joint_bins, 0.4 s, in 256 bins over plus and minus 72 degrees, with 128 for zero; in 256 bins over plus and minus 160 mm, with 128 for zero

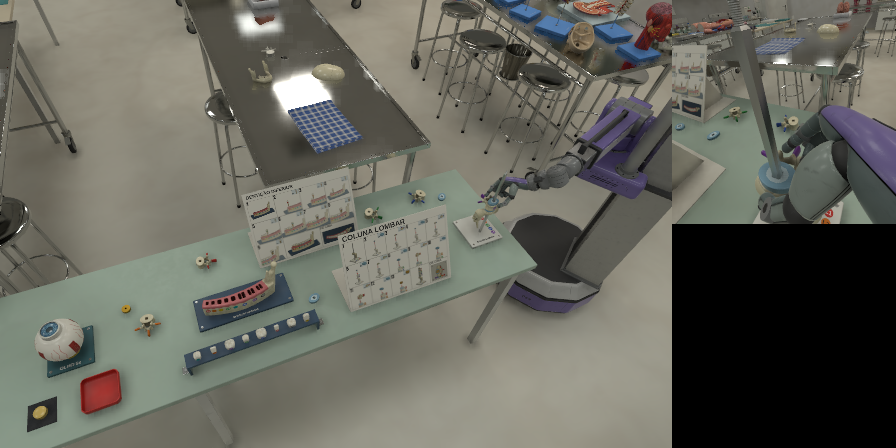R joints -76 88 63 -50 -61 128, 335 628 205, 25 65 -72, 93 -37 -1, 30, tips 15 14 122, 15 81 123, 7 36 87, -9 31 78, -18 32 70. Torso joints 606. Base. Camera 198 1932 1390, 36 -54 -76, -81 -58 3

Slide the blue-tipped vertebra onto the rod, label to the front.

129 134 108 131 123 121 82 128 128 128 128 128 128 128 128 128 128 128 128 128 128 128 128 128 128 128
